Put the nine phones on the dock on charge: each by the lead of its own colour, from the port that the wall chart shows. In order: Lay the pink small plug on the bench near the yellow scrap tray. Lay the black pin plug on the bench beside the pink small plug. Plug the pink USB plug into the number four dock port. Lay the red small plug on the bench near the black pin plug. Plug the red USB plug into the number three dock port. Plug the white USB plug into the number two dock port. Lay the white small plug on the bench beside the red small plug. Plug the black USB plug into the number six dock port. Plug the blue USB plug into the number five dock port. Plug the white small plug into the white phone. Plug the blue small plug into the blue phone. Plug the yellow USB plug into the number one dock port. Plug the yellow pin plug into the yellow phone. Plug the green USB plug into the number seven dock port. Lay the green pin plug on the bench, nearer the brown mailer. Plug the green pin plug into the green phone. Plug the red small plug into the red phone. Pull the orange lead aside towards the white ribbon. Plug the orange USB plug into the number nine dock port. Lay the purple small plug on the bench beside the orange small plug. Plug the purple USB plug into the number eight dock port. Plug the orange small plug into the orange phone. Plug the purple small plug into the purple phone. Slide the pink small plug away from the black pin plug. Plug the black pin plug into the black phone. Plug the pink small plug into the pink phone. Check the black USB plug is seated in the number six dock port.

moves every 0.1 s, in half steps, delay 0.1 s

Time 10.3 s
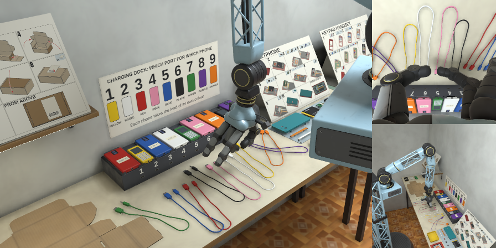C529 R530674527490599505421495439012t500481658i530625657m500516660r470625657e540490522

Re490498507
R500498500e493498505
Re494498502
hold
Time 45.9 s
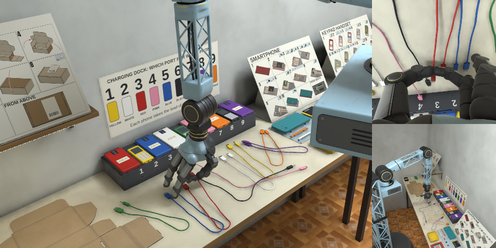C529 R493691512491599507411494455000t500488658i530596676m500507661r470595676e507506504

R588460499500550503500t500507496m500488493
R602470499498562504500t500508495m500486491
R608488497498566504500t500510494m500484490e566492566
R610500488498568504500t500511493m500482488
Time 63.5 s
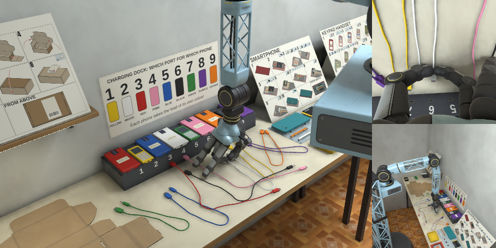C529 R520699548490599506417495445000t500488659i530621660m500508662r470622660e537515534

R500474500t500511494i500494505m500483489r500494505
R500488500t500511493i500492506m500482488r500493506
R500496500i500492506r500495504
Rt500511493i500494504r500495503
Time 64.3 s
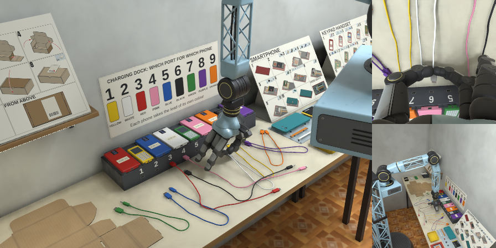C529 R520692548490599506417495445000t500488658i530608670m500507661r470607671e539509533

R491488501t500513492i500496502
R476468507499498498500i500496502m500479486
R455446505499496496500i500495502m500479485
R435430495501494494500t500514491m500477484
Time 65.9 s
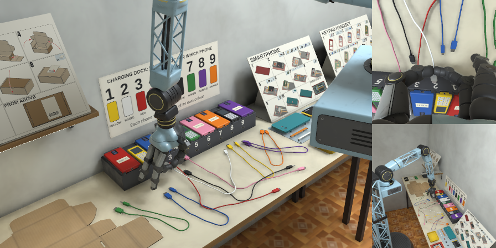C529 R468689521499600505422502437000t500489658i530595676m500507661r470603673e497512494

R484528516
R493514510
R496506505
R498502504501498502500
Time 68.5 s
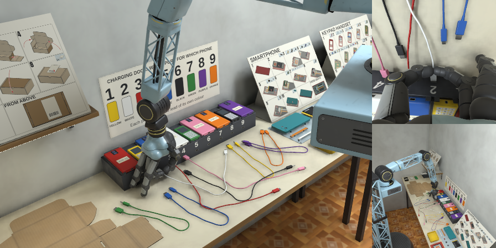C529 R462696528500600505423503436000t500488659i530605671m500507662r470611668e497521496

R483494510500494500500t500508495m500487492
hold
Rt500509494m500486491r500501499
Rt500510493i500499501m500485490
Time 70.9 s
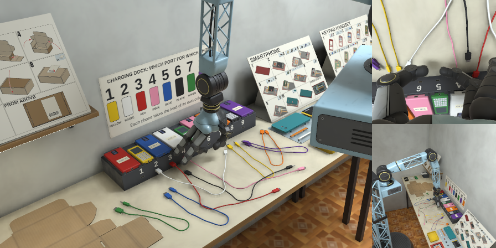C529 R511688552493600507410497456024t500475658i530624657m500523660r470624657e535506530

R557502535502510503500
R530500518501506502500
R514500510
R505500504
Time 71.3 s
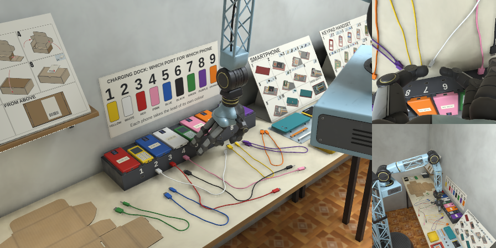C529 R521688559491599508408495462024t500475658i530624657m500523660r470624657e543506535

hold
hold
R498522497
R497546492
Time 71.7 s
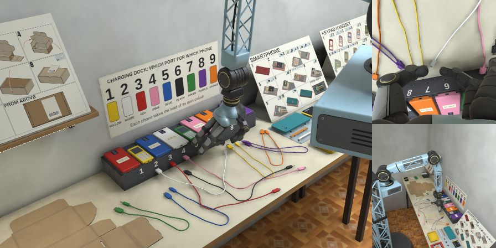C529 R522688560491599508408495462024t500475658i530624657m500523660r470624657e543507535

R497552492500502500500
R497542495
R499532498
R500524500
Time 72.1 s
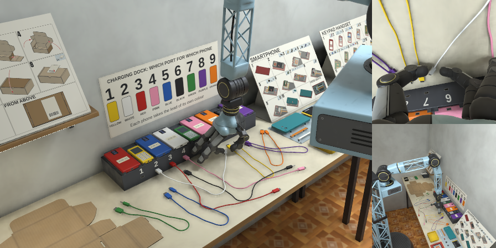C529 R521698558492599507407495463024t500475658i530624657m500523660r470624657e541516536

R498514501
R500508500
R499506498
hold
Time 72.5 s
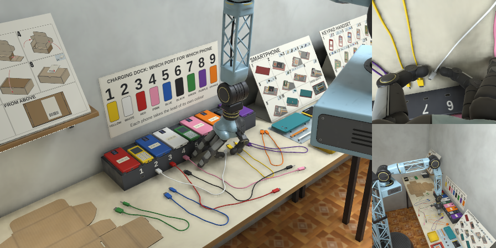C529 R521701559492599508407495463024t500476657i530624657m500523660r470624657e540519537

R499504498t500499501
hold
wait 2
R498502497t500501501m500498500
R495502496t500504501m500495500
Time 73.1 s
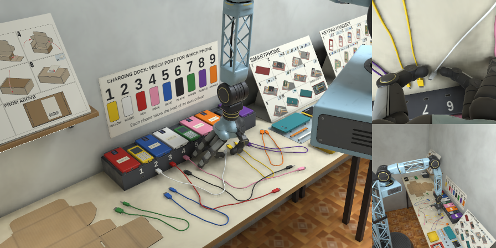C529 R521701559492599508407495463024t500476657i530624657m500522660r470624657e540519537

Rm500495500
Rt500504501m500495500
Rt500503501m500495500
Rt500503501m500495500
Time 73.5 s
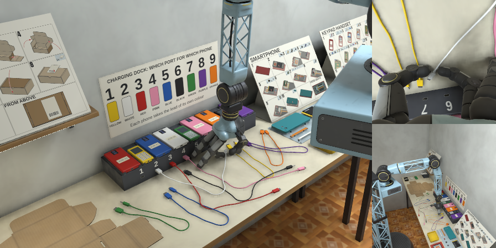C529 R521701558492599508407495463016t500479657i530624657m500518660r470624657e539519536

Rt500503500m500495500
Rt500504500m500495500
Rt500504500m500495500
Rt500504501m500495500
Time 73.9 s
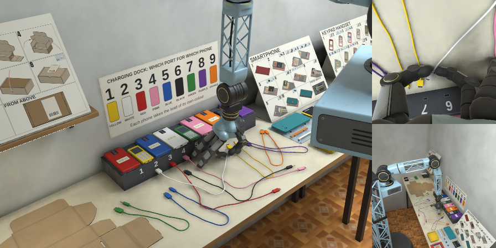C529 R521701558492599508407495463007t500482657i530624657m500512660r470624657e539519536

Rt500499500m500495499
Rm500495500
Rt500499500m500499500
R500500500t500505498i500497503m500493495r500497503
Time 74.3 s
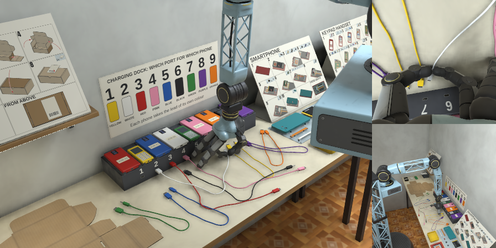C529 R521701558492599508407495463000t500483657i530624657m500506660r470624657e539519537

R500492500t500511495i500493506m500486490r500493506
R500480500t500514493i500493506m500481487
R500466500t500510495i500492506m500486491r500492506
R500460500t500507497i500492506m500490495r500492506
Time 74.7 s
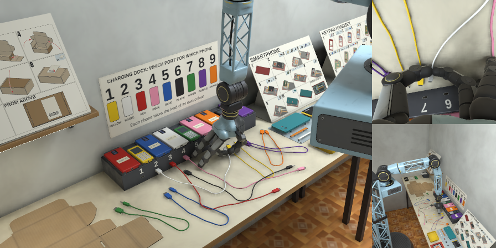C529 R521698558491599508407495463000t500485657i530618662m500505659r470618662e540515536

R500468500i500492506m500491495r500492506
R502482499i500492505r500492505
R500492500i500492505r500492505
Ri500492505r500492505
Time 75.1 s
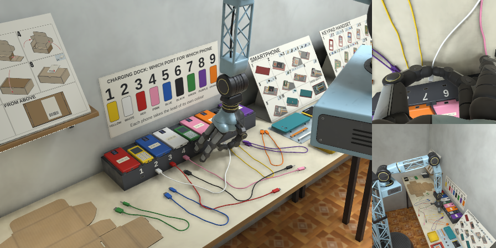C529 R521693558491599508407495463000t500486658i530610668m500505660r470610669e541511535

Ri500492505r500492505
hold
hold
R514480485500510500500
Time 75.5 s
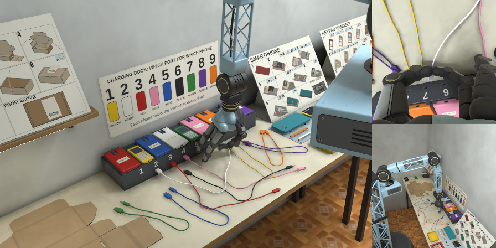C529 R521693558491599508407495463000t500486658i530601674m500505660r470601674e541511535

R531462468498524501500
R553456450500540503500t500507496i500499500m500489493r500500499
R570462440500552503500t500509495m500487492e532454500
R574478435499560506500t500510495i500499500m500485491r500499500e541470510
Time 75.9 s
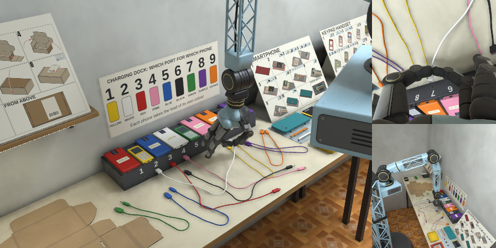C529 R527686552492599509402494480000t500486658i530599675m500505660r470599675e543503533

R576494431499564506500t500511494i500497501m500483489r500496502e546490519
R567502425501566504500t500513492m500481487e543504523
R559504421500566503500t500514491i500497501m500479485
R553516416500564503500
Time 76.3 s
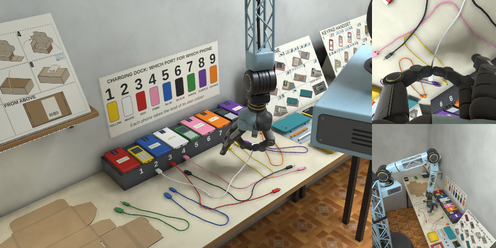C529 R544683534494599514406490533000t500486658i530596676m500505660r470596676e554501538

R547530418502562503500
R541550427502558503500
R535562438502548503500
R524558461501530502500e532586531
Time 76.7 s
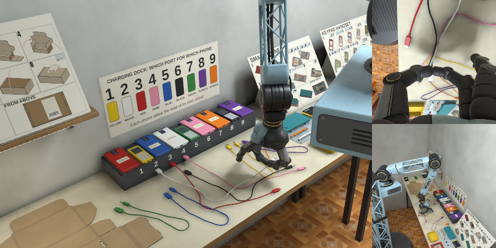C529 R553689519498599516428487568000t500486658i530594676m500505660r470595676e561512544

R511544485500512500500e520558518
R505528497500504500500e509532509
R503514498t500511494i500499501m500483489r500498500
R502506499t500508496i500497501m500488493r500497501
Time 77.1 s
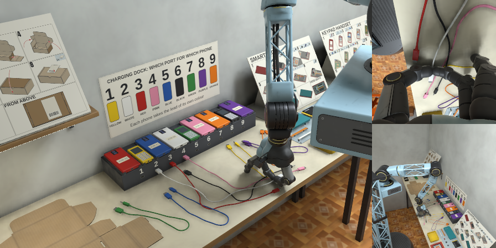C529 R556699514500599517439486578000t500486658i530594676m500505660r470595676e565526549

Ri500498501r500499500
Rt500509494i500498501m500486491
Rt500511493i500499500m500484489r500501499
Ri500499500m500483489r500502499
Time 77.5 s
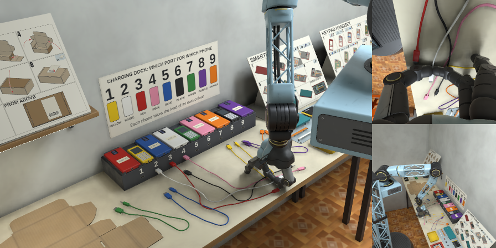C529 R556700514499598517439486578000t500486658i530595676m500505661r470593677e566527549

Rt500507495i500506497m500490492r500509496
Rt500500498i500510495m500502497r500517491
Rt500495499i500521488m500510499r500522487
Rt500494500i500523485m500512500
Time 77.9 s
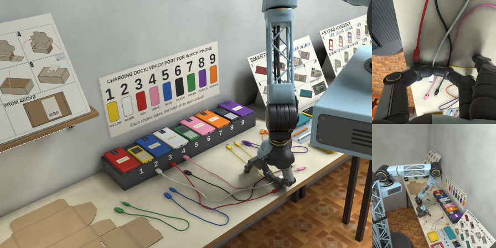C529 R557700514500598517439486578000t500486658i530600674m500506660r470601673e566527549

Ri500518487r500514490
Ri500510492m500504501r500510492
Rt500499500
hold
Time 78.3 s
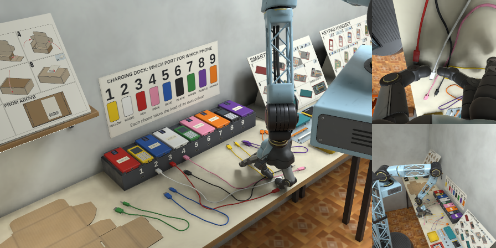C529 R556700514500599517439486578013t500481658i530623658m500517660r470621660e566527549

hold
R500498500
R500494500
R500486500
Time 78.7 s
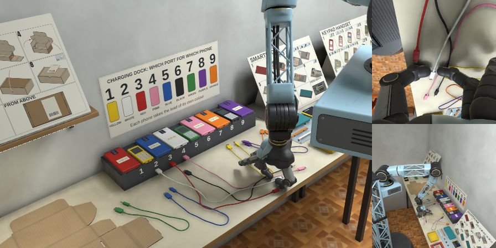C529 R556700514500599517439486578013t500481658i530625657m500517660r470624657e565526549

R493456500500496500500
R482430503500488500500
R454438511499470498500
R430464518498452497500e426436454
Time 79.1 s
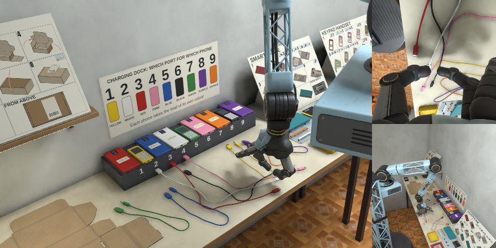C529 R554689515498598517433486573013t500481658i530625657m500517660r470624657e563517546

R413486523498442497500
R413496523498440497500
R413500523498440497500
R412502521498442497500
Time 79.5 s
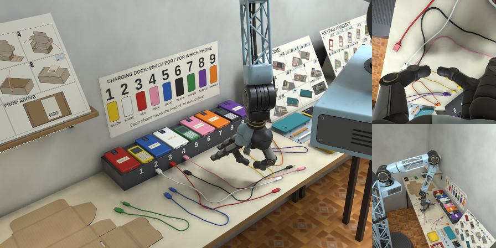C529 R536687520494599514408489538013t500481658i530625657m500517660r470624657e546506536

R413500523500442497500
R414500524500442497500
R413500523500442497500
R415502521500440497500
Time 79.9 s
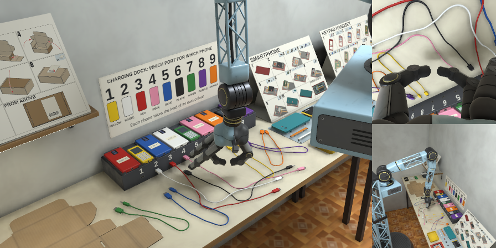C529 R514687525491599509401492489013t500481658i530625657m500517660r470624657e527503523

R415502521500442497500
R415500521502442499500
R415500521502442499500
R419502521502446499500
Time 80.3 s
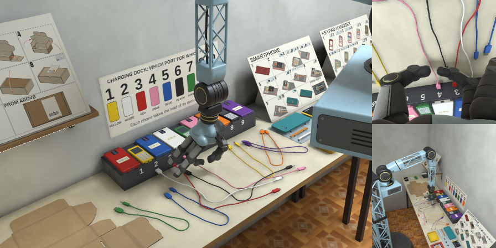C529 R498687529489599505413493451013t500481658i530625657m500517660r470624657e520504518

R436500516502458499500
R456500511502472499500
R477500506501484502500
R490500503501492502500
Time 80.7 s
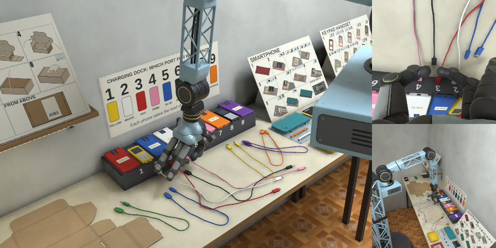C529 R485688533489599503431495427013t500481658i530625657m500517660r470624657e517507516

R497500502
R497500500
hold
hold
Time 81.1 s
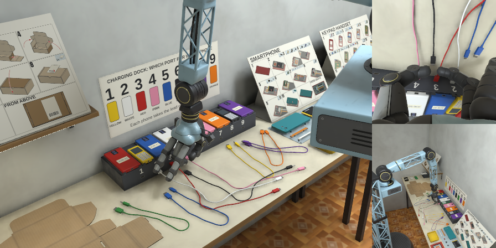C529 R484688533489599503432495427013t500481658i530625657m500517660r470624657e517507516

hold
R509520491
R517540483500502500500
R516550484
R509548491500502500500
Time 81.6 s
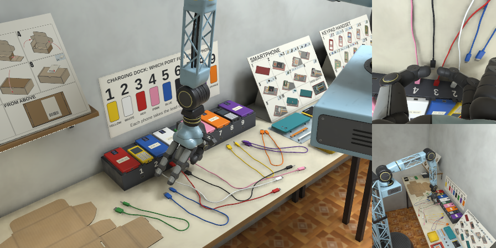C529 R486692531489599503432495427013t500481658i530625657m500517660r470624657e516511516

R503538498
R502528499
R500516500
R502508499
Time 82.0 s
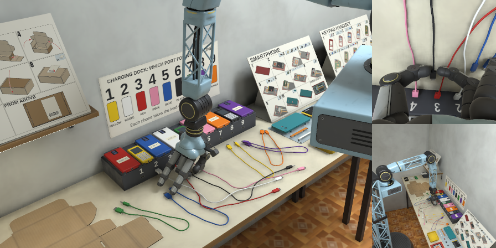C529 R487701530489599503431495428013t500481658i530625657m500517660r470624657e514518517

R500504500t500500501
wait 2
Rt500501501m500498500
Rt500504501m500495500
hold
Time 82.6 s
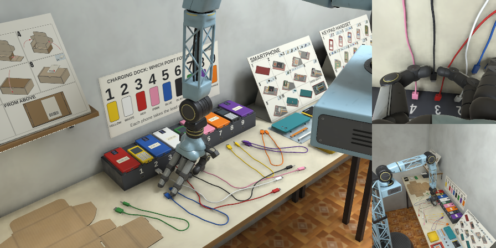C529 R487701530489599503431495428011t500482657i530625657m500516660r470624657e514519517

Rt500504501m500495500
Rt500503501m500495500
Rt500503501m500495500
Rt500503501m500495500
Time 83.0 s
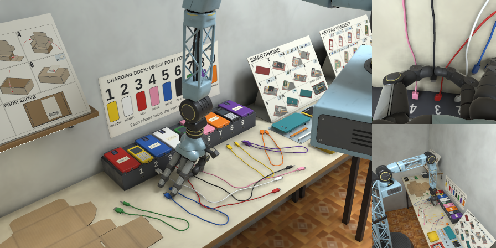C529 R487701530489599503431495428000t500486657i530625657m500510660r470624657e514519517

Rt500503501m500495500
Rt500499500m500499499
Rt500502499i500498501m500495497r500497502
R500502497t500503498i500497503m500494497r500495504
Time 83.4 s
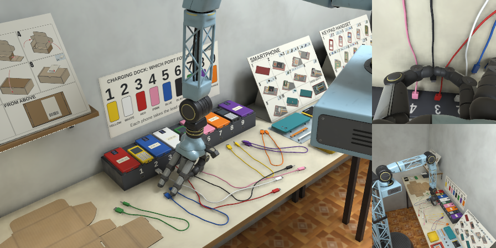C529 R487701530489599503431495428000t500487658i530625657m500508660r470624657e514519517

R500492497i500496504m500494497r500494505
R500480500t500504498i500493506m500493496
R500466500i500496504r500495504
R500460500t500505498i500496503m500492496r500492506
